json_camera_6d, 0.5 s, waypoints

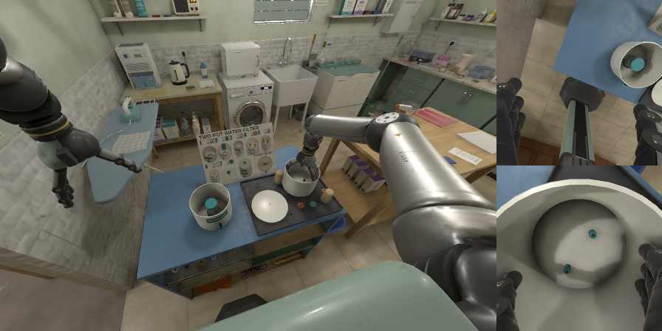R 284 41 886, 1 69 72, 83 40 -39, 126, tips 0 -78 142, 23 75 145, 0 80 144, -23 76 144. L -367 39 419, -1 69 72, 81 -42 41, 126, tips 0 76 145, 23 -74 147, 0 -74 147, -23 -74 147. Base. Head -16 46. Camera 1621, 0 -69 -72
{"right": {"position": [0.284, 0.041, 0.886], "rotation": [0.553, -0.606, 0.571, 0.833, 0.395, -0.387], "gripper": 0.126, "thumb": [0.000, -0.078, 0.142], "index": [0.023, 0.075, 0.145], "middle": [0.000, 0.080, 0.144], "ring": [-0.023, 0.076, 0.144]}, "left": {"position": [-0.367, 0.039, 0.419], "rotation": [-0.591, -0.585, 0.556, 0.807, -0.422, 0.414], "gripper": 0.126, "thumb": [0.000, 0.076, 0.145], "index": [0.023, -0.074, 0.147], "middle": [0.000, -0.074, 0.147], "ring": [-0.023, -0.074, 0.147]}, "base": [0.000, 0.000, 0.000], "head": [-0.276, 0.803]}

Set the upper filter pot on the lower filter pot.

{"right": {"position": [0.282, 0.032, 0.877], "rotation": [0.553, -0.606, 0.572, 0.833, 0.395, -0.386], "gripper": 0.126, "thumb": [0.000, -0.105, 0.123], "index": [0.023, 0.092, 0.135], "middle": [0.000, 0.097, 0.133], "ring": [-0.023, 0.093, 0.135]}, "left": {"position": [-0.367, 0.039, 0.419], "rotation": [-0.591, -0.585, 0.556, 0.807, -0.422, 0.414], "gripper": 0.126, "thumb": [0.000, 0.076, 0.145], "index": [0.023, -0.074, 0.147], "middle": [0.000, -0.074, 0.147], "ring": [-0.023, -0.074, 0.147]}, "base": [0.000, 0.000, 0.000], "head": [-0.275, 0.803]}
